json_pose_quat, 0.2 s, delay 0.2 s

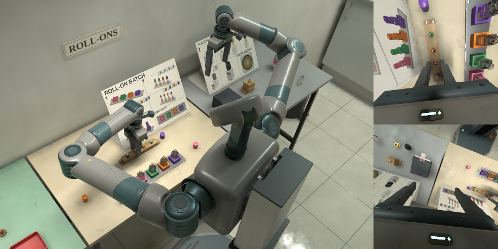R 454 -484 1117, 0 -1 -100, 0 100 -1, 128. L 549 -35 835, 0 -1 -100, -99 17 0, 32. Base. Camera -239 694 2137, 40 -56 -72, -78 -63 6
{"right": {"position": [0.454, -0.484, 1.117], "rotation": [0.001, -0.001, 1.000, -0.003], "gripper": 0.128}, "left": {"position": [0.549, -0.035, 0.835], "rotation": [0.001, 0.645, -0.764, 0.002], "gripper": 0.032}, "base": [0.000, 0.000, 0.000]}

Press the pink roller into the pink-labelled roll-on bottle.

{"left": {"gripper": 0.000}}
